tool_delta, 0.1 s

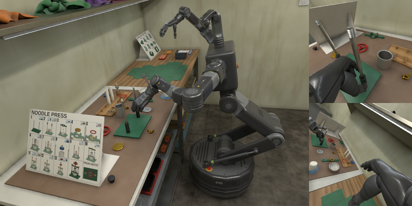R 76 351 1699, -26 96 -12, -87 -29 -40, 96, tips 15 -12 123, 21 106 124, 4 106 125, -13 107 122, -28 104 102. L -174 651 1134, -31 89 35, 73 -1 68, 20, tips 15 -22 124, 15 -71 126, 6 -44 74, -10 -40 66, -21 -40 60. Base. Camera 736, -5 48 88, 99 10 0

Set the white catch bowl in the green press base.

R500500500500500500500t500500500i500500500m500500500r500500500l500500500 L509501468500500500501t500500500i500500500m500500500r500500500l500500500 B500500500
